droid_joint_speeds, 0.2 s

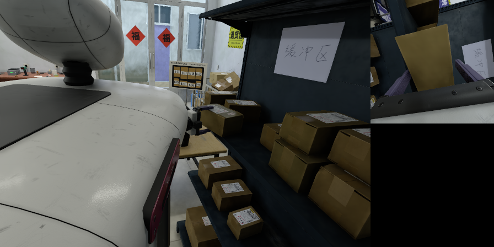R joints -45 70 73 134 150 42 -139, 714 -271 557, 64 -77 0, 0 0 100, 110. Torso joints 670. Base. Camera -180 -252 901, 92 10 -39, 13 -99 5

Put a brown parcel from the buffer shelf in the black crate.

[0.09, -0.11, -0.05, -0.04, -0.01, 0.05, 0.13, 0.00, 0.002, 0.000, 0.000, 0.00]
